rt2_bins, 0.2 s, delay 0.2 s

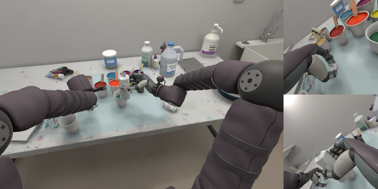R 599 -169 202, 37 92 -14, 93 -37 6, 44, tips 15 10 140, 21 69 140, 4 69 140, -12 67 136, -27 66 121. L 659 19 54, -1 0 -100, -100 -9 1, 19, tips 16 -25 139, 24 -60 140, 7 -59 140, -9 -37 58, -23 -35 52. Camera 51 -33 624, 69 -28 -66, -38 -93 0

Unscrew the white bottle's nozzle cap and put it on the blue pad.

0 128 128 128 128 128 128 192 128 128 128 128 128 128 128 128 128 128 128 128 128 128 128 128 128 123 128 128 128 246 128 128 128 128 128 128 128 128 128 128 128 128 128 128 128
